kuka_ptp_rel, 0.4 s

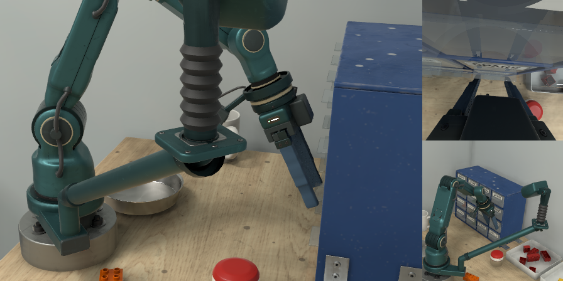R joints 25 16 110 -17 30 33, 294 -217 1022, 31 -31 -90, -71 -71 0, 55. Camera -241 -811 1418, 48 79 -38, 86 -52 2

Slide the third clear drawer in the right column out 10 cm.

PTP_REL {A1 -3.93, A2 -10.70, A3 15.65, A4 -6.11, A5 -3.58, A6 9.73}
GRIP(47.0)
